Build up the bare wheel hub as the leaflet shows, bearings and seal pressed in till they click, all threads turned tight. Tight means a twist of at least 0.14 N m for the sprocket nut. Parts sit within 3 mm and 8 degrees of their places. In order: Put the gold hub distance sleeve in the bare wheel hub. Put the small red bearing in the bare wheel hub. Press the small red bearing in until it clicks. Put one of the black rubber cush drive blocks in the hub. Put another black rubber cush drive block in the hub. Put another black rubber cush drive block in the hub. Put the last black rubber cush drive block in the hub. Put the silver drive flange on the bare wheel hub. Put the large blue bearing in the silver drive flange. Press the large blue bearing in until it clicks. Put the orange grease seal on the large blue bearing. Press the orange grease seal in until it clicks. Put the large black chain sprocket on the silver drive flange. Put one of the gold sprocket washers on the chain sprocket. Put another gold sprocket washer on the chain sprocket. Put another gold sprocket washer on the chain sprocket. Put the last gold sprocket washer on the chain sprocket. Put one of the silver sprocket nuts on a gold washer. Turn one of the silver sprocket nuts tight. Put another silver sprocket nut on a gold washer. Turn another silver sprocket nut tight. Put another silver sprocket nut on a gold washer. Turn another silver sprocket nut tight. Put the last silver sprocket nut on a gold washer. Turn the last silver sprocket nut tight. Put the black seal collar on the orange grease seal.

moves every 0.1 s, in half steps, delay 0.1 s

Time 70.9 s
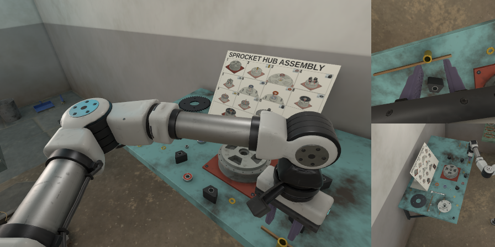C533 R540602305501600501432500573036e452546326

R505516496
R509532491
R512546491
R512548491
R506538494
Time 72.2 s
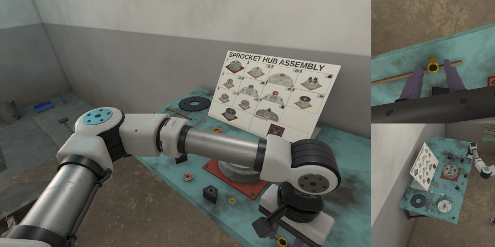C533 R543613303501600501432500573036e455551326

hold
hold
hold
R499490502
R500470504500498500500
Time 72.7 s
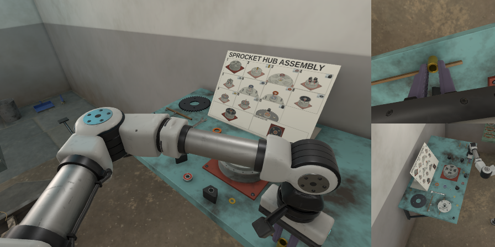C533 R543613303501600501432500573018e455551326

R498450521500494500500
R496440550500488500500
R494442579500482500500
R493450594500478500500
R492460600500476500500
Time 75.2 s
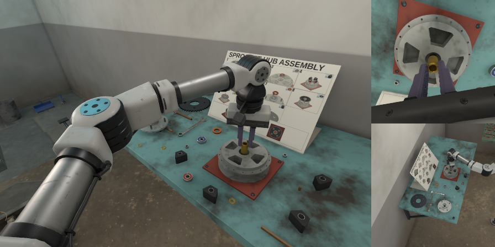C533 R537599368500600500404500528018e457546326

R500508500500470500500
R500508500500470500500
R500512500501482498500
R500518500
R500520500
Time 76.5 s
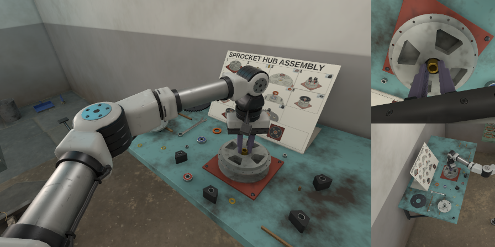C533 R537604368501600500400501508018e456549326

hold
hold
hold
hold
R501500498
R501492498
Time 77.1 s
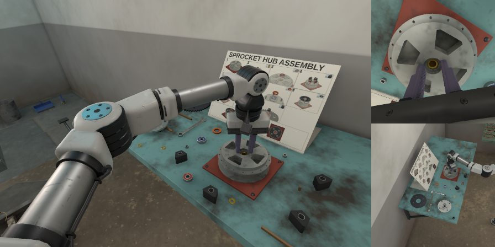C533 R537604368500600500400500507028e456548326

R500488500
R500488500
R500496500
hold
hold
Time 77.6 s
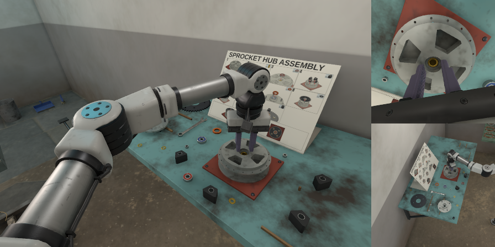C533 R537603368500600500400500507028e457548326

R500482500
R499464502
R500454500
R500460500
R500476500
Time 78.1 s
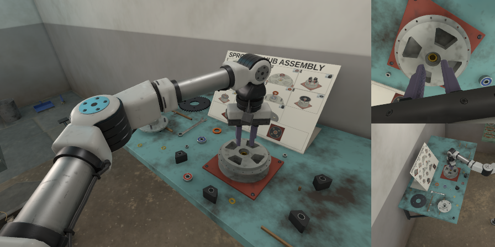C533 R537595368500600500400500508028e457544326

hold
hold
hold
B501501502
B505506509
B511513519
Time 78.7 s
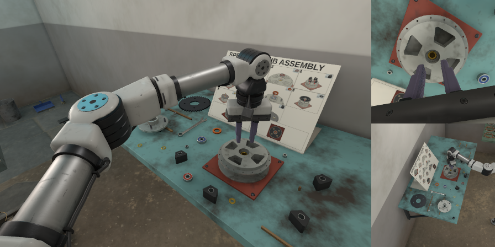C533 R535594371500600500400500506028e456543327

R501502503 B517520529
B522526539
B527532547
B530537555
B533541560
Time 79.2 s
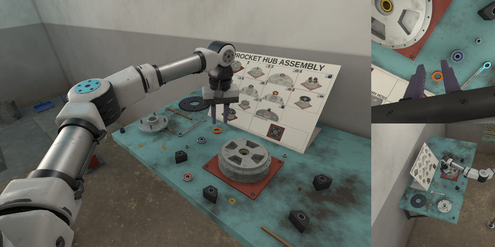C533 R515594405500600500400500493028e442543351

B535544564
B537546566
B537547567
B536546566
B534544564
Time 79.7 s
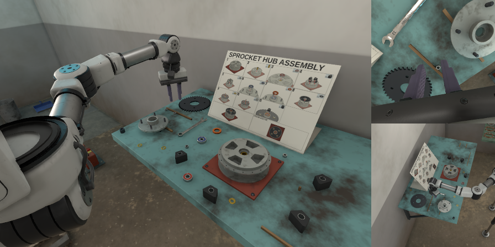C533 R470594456500600500405500470028e412543387

B532540560
B529536554
B526531546
B521525537
B516519528
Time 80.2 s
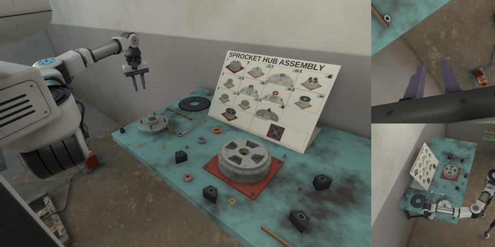C533 R428594487500600500412500453028e383543409

B510512518
hold
hold
hold
hold
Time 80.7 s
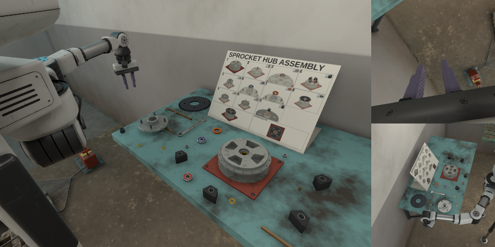C533 R420594491500600500413500450028e377543412

hold
hold
hold
R512500477500500500519
R527500451
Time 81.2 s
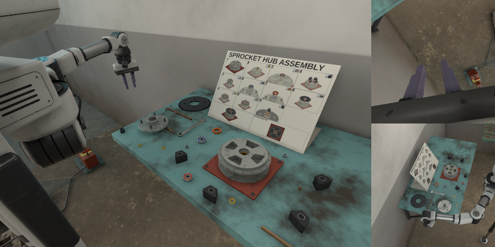C533 R421594490500600500413500450028e377543411

R540500422
R548500406
R556500396
R557500394
R557500394
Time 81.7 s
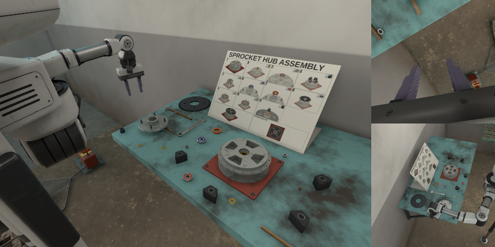C533 R433594467500600501413500450047e367541405

R554500395
R557498394498502499500
R555498393
R557500394
R557500394
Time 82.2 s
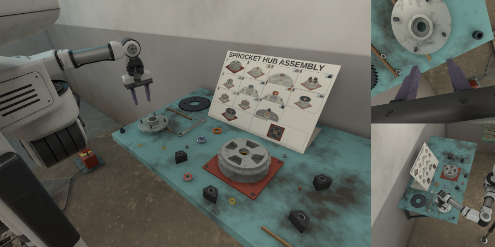C533 R446594441500600501413500451047e365538402

R557500394
R556500396
R556500396
R557498394498502499500
R555498393
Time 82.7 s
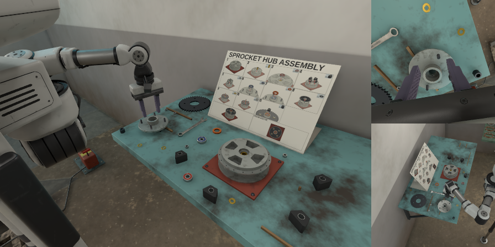C533 R460594414500600500413500451047e371535405

R554500395
R555500398
R556500396
R556500396
R556500396
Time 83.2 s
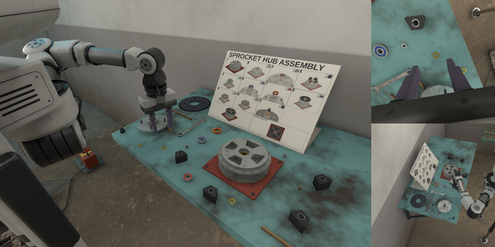C533 R474594387500600500412500452047e388529413

R556504396500502500500
R555510398e626506536
R553526401e632520533
R548540410e630518520
R531550437
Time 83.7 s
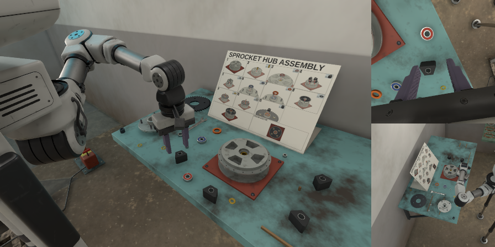C533 R488599362500600500412500452047e420528420

R516550466
R507534488
hold
hold
hold
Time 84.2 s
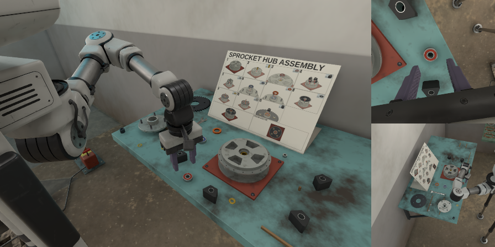C533 R490606358500600500412500452047e428530421

R503518499
R505538498501500498500
R508554498
R506554497
R505544498
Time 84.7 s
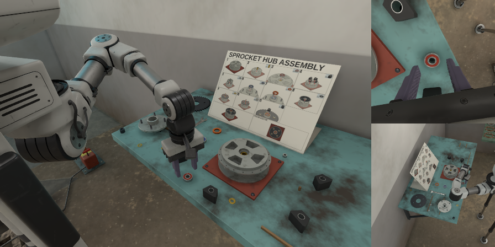C533 R491615357500600500412501452047e432534422

R503528499
R500512500
hold
hold
R500500500
hold
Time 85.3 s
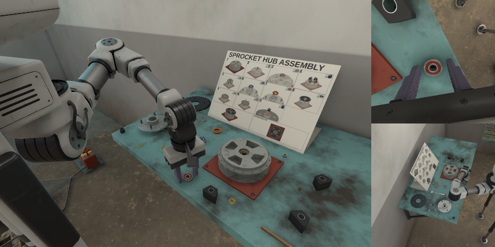C533 R492619357501600500412501452047e434536422

R500500500500500500460
R500500500500500500460
R500500500500500500460
hold
R500500500500500500460
R500500500500500500469
hold
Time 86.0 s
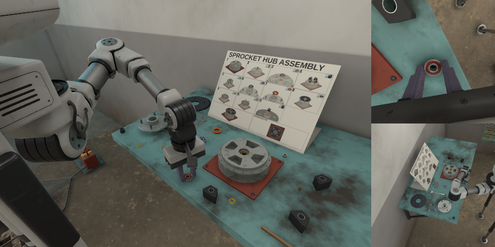C533 R492619357501600500412501452030e434536422

hold
R502488501
R504468502
R520446506
R546432511
R574432519
R594442523
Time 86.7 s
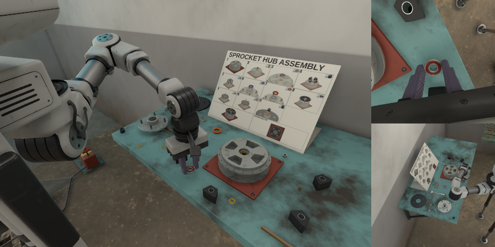C533 R498607359501600500412501452030e435530420

R604456526
R608466526
R608474526
R609482529
R593498525
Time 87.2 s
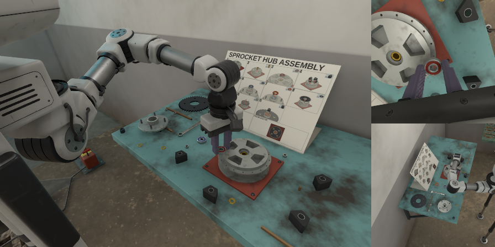C533 R524597365500600500412500453030e452529416

R566518517
R535526510
R514516503
hold
R500500500
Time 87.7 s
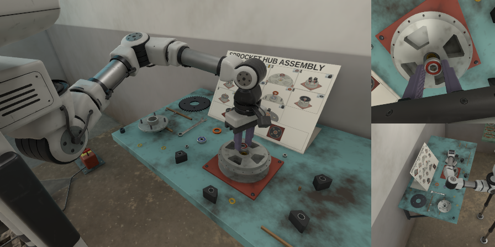C533 R536600368501600500412501452030e458532414

hold
R500502500
R501504498
R505506496
R505508496
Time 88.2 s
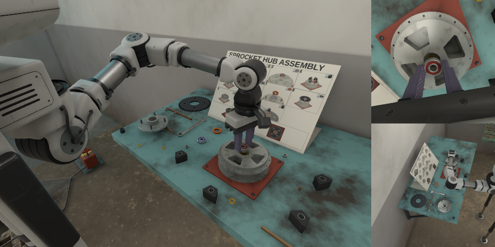C533 R536601368501600500412501453030e459533414

R505510496500498500500
R504508497500488500500
R501508498500476500500
R500508500500470500500
R500508500500470500500
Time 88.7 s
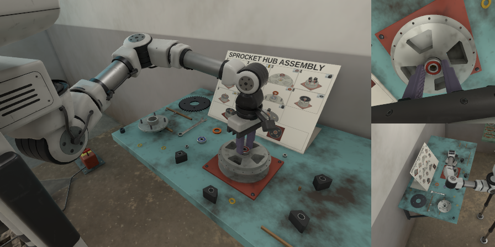C533 R537603367501600500419500441030e460533414

R500508500500480500500
R500508500
R500506500
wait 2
R500504500500500500510
R500504500500500500509
hold
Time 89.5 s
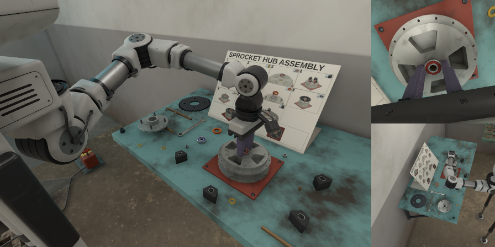C533 R537604367501600500425500434030e460533414

hold
hold
hold
R500498500
R500490500
R500484500
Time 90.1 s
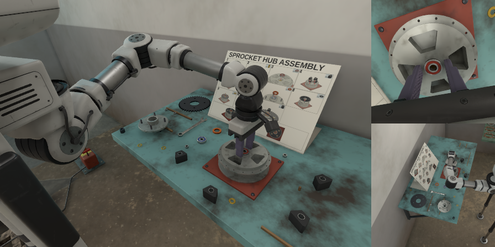C533 R537604367500600500425500434039e460533413

hold
hold
hold
R500500500500500500474
R500500500
hold
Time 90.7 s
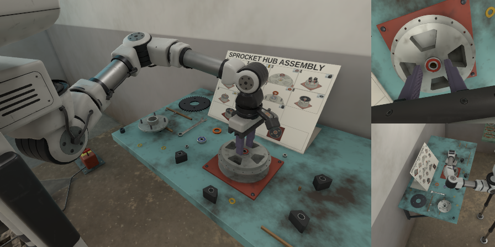C533 R537602367501600500425500434039e460532413

hold
hold
hold
R500502500
R500506500
R499510502
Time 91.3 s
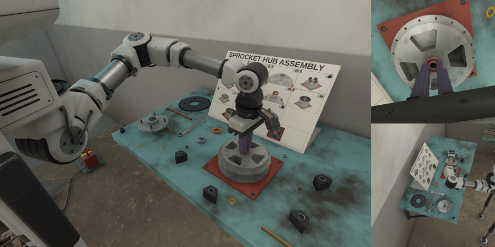C533 R537603367501600500425500434013e460532413

R499514502
R500514500
R500518500
R500524500
R500530500
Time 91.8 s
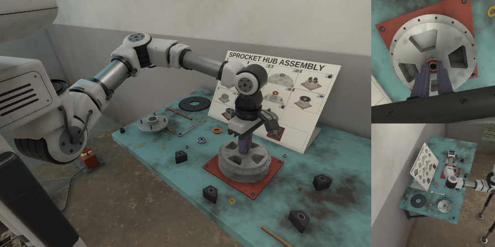C533 R537604367501600500425501434013e460533414

R500532500
R500534500
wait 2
R500520500
R500506500
R500496500
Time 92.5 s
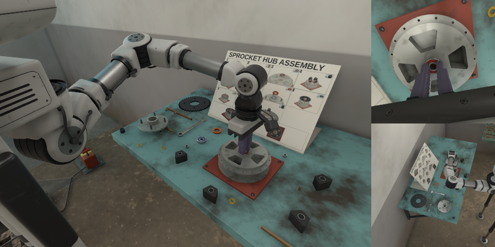C533 R537604367501600500425500434013e460533414

R500486500
R500484500
hold
hold
hold
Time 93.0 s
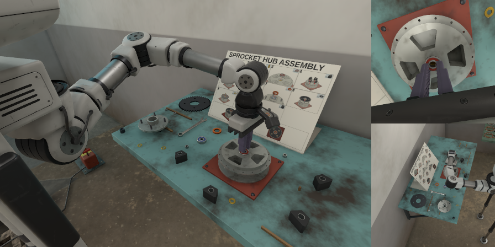C533 R537602367501600500425500434013e460532413

R488486489500500500527
R475474475500498500500
R453478452500494500500
R434492433500490500500
R423506424500488500500e488488501
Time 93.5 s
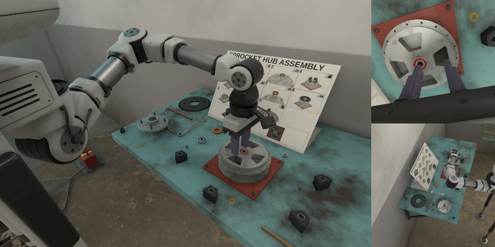C533 R526598356501600500428501431040e457528413

R421514423500488500500e496518507
R423522424500488500500e506526506
R430528428499490502500
R447534447499492502500
R466538466
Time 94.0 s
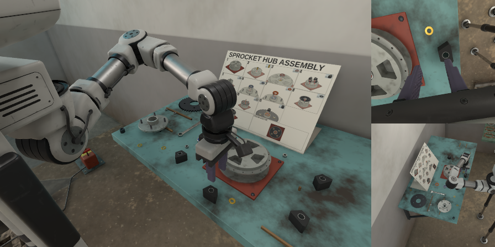C533 R510604341501600501434501425040e459530413

R485526485498498499500
hold
R500500500
hold
hold
R499516497
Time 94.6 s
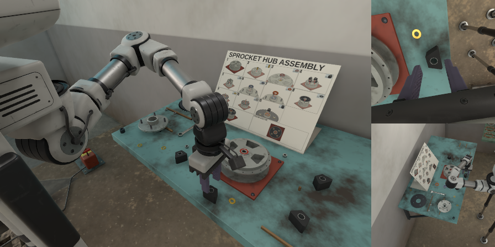C533 R508607339501600500435500424040e459531413

R499532497
R499534497
R500526500
hold
hold
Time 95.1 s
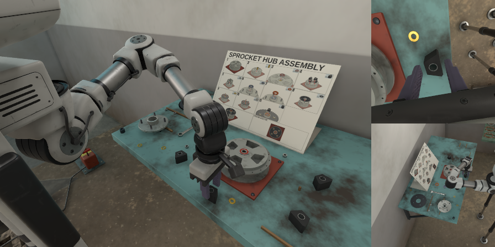C533 R508614339501600500435500424040e461534413

hold
R500500500502500501485
hold
hold
hold
hold
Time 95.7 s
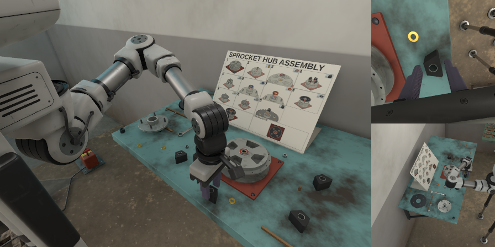C533 R508614339501600501435501424027e462534413

hold
R500498500
R500480500
R504458502500502500500
R516432513500504500500
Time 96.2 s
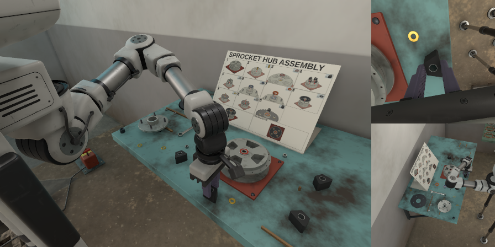C533 R508611339501600500435501424027e461532413

R529418527500504500500
R548424546500506500500
R560442562500506500500
R570462572499506502500
R572478573500506500500
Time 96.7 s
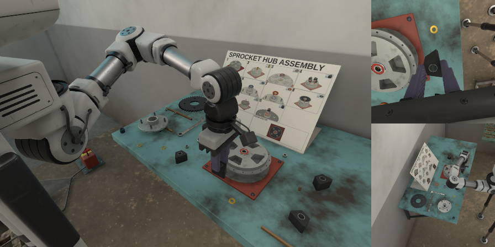C533 R519594349501600500431501427027e456528414

R557500555500506500500
R537516536
R517518518
hold
hold
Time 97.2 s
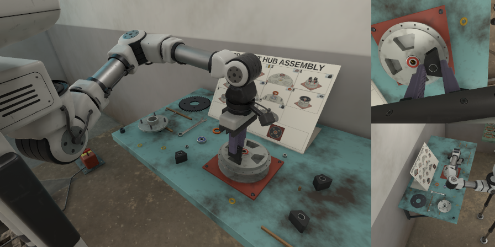C533 R529595359500600500429500430027e457531414

hold
hold
R501504498
R501510498
R500514500
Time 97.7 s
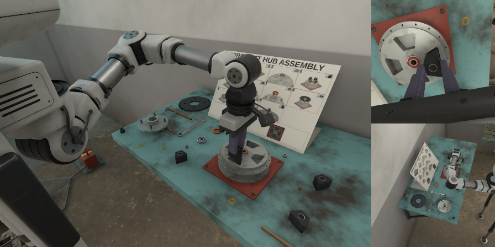C533 R529596359501600500429500430027e457531414

R500514500
R500512500
R500510500
R500508500
R500508500
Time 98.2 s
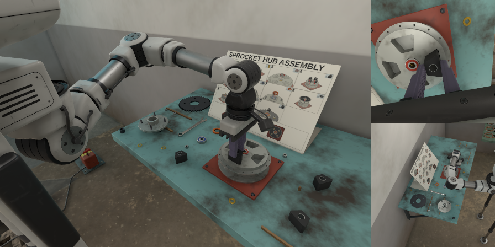C533 R529599359500600500429500429027e458532414

R498510499500502500500
R498514499
R498514499
R500516500
R500516500
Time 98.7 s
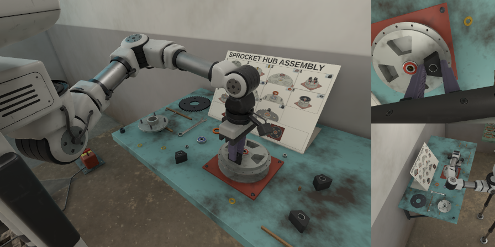C533 R529602359500600500429500430027e458534415

R500514500
R500508500
hold
hold
R500502500500500500505
hold
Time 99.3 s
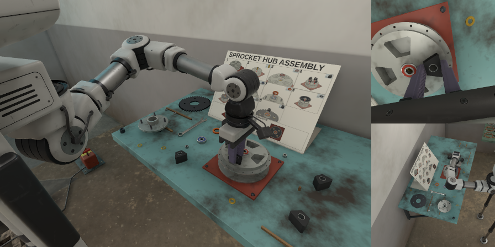C533 R529603359501600500429501430027e458535415

hold
hold
R500494500
R500484500
R500480500
